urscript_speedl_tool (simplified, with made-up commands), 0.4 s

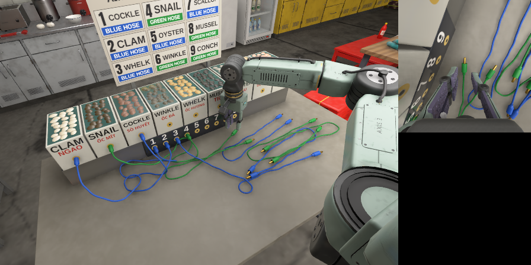R 105 545 653, 6 99 9, 80 0 -59, 29. Base. Camera 608, -4 67 75, 100 6 0

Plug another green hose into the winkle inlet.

speedl(in_tool([-0.014, -0.004, 0.079, -0.03, 0.00, 0.11]), a=5)
rq_move(194)
set_base([0.000, 0.000, 0.000])
